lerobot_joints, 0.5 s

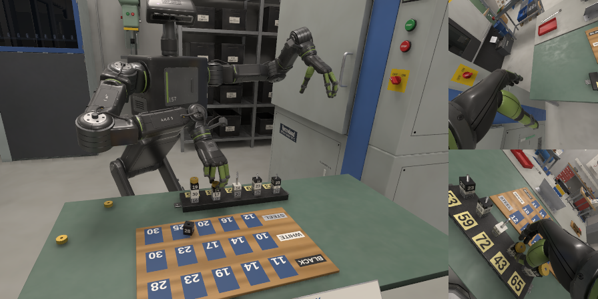R joints 65 41 -83 126 32 -94 89, 433 -123 81, 1 0 -100, 99 -15 1, 29, tips 15 24 124, 23 69 125, 6 68 125, -10 43 57, -22 42 51. L joints 93 64 -62 103 76 -90 35, 502 330 336, 0 0 -100, -100 0 0, 96, tips 15 12 123, 21 -106 124, 4 -106 125, -13 -107 122, -28 -104 102. Torso joints 351. Base. Camera 994 -674 480, -65 68 -34, 71 70 3
{"right_j1.pos": 65.3, "right_j2.pos": 40.7, "right_j3.pos": -82.8, "right_j4.pos": 125.8, "right_j5.pos": 32.0, "right_j6.pos": -93.9, "right_j7.pos": 89.4, "right_grip.pos": 31, "right_thumb_x.pos": 15.1, "right_thumb_y.pos": 24.3, "right_thumb_z.pos": 124.3, "right_index_x.pos": 23.5, "right_index_y.pos": 69.3, "right_index_z.pos": 124.6, "right_middle_x.pos": 5.5, "right_middle_y.pos": 68.2, "right_middle_z.pos": 124.8, "right_ring_x.pos": -9.7, "right_ring_y.pos": 42.6, "right_ring_z.pos": 56.6, "right_little_x.pos": -21.9, "right_little_y.pos": 41.6, "right_little_z.pos": 51.2, "left_j1.pos": 92.6, "left_j2.pos": 64.5, "left_j3.pos": -61.8, "left_j4.pos": 103.4, "left_j5.pos": 75.7, "left_j6.pos": -89.7, "left_j7.pos": 35.3, "left_grip.pos": 100, "left_thumb_x.pos": 15.1, "left_thumb_y.pos": 12.0, "left_thumb_z.pos": 123.1, "left_index_x.pos": 21.1, "left_index_y.pos": -105.7, "left_index_z.pos": 124.2, "left_middle_x.pos": 4.0, "left_middle_y.pos": -106.2, "left_middle_z.pos": 125.3, "left_ring_x.pos": -12.5, "left_ring_y.pos": -106.9, "left_ring_z.pos": 121.5, "left_little_x.pos": -28.1, "left_little_y.pos": -104.4, "left_little_z.pos": 102.2, "t1.pos": 351.5, "forward.pos": 0.0, "left.pos": 0.0, "turn_left.pos": 0.0}

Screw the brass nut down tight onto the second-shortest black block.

{"right_j1.pos": 75.4, "right_j2.pos": 54.7, "right_j3.pos": -91.2, "right_j4.pos": 119.3, "right_j5.pos": 61.4, "right_j6.pos": -48.3, "right_j7.pos": 24.5, "right_grip.pos": 37, "right_thumb_x.pos": 15.3, "right_thumb_y.pos": 21.5, "right_thumb_z.pos": 124.3, "right_index_x.pos": 23.5, "right_index_y.pos": 71.1, "right_index_z.pos": 125.6, "right_middle_x.pos": 6.5, "right_middle_y.pos": 71.6, "right_middle_z.pos": 124.9, "right_ring_x.pos": -9.7, "right_ring_y.pos": 40.2, "right_ring_z.pos": 64.9, "right_little_x.pos": -21.4, "right_little_y.pos": 39.2, "right_little_z.pos": 58.7, "left_j1.pos": 92.7, "left_j2.pos": 64.4, "left_j3.pos": -61.8, "left_j4.pos": 103.2, "left_j5.pos": 75.7, "left_j6.pos": -89.8, "left_j7.pos": 35.2, "left_grip.pos": 100, "left_thumb_x.pos": 15.1, "left_thumb_y.pos": 12.0, "left_thumb_z.pos": 123.1, "left_index_x.pos": 21.1, "left_index_y.pos": -105.7, "left_index_z.pos": 124.2, "left_middle_x.pos": 4.0, "left_middle_y.pos": -106.2, "left_middle_z.pos": 125.3, "left_ring_x.pos": -12.5, "left_ring_y.pos": -106.9, "left_ring_z.pos": 121.5, "left_little_x.pos": -28.1, "left_little_y.pos": -104.4, "left_little_z.pos": 102.2, "t1.pos": 350.6, "forward.pos": 0.0, "left.pos": 0.0, "turn_left.pos": 0.0}
